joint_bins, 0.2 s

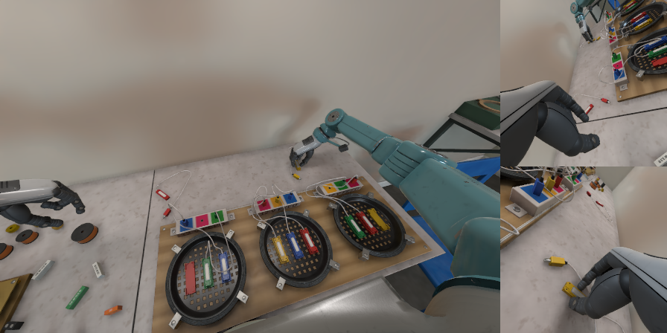R joints 69 41 -60 44 106 -76 -89, 571 -351 3, 0 0 -100, 19 98 0, 6, tips 16 32 124, 15 63 125, 6 43 74. L joints 101 84 -92 112 111 -58 -37, 438 329 169, 0 0 -100, -50 86 0, 14, tips 15 -26 124, 15 -67 126, 6 -44 74. Torso joints 262. Base. Head -16 48. Camera 161 -21 523, 65 -18 -74, -27 -96 0

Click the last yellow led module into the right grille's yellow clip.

127 129 128 130 128 128 129 0 127 129 128 128 127 128 128 128 128 128 128 128 128 128 128 128 35 128 128 128 128 128 128 128 128 128 128 128 128 128 128 128
